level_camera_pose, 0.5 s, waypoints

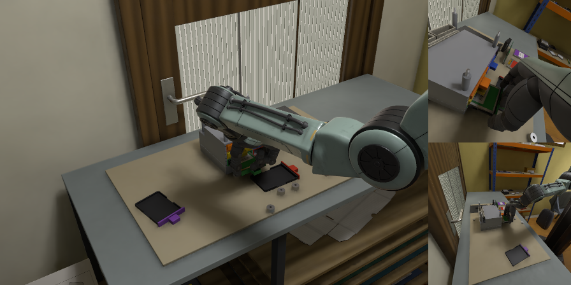R 62 594 837, -11 98 18, 88 1 47, 47, tips 14 11 148, 19 104 150, 7 51 138, -13 49 72. Base. Camera 654, -3 53 85, 100 6 0
R515648459489598518588501547047t500500500i500500500m500500500r500500500 B500500500

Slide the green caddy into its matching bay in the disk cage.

R518650455483594529586500551056t506491500i501509500m500496463r500499506
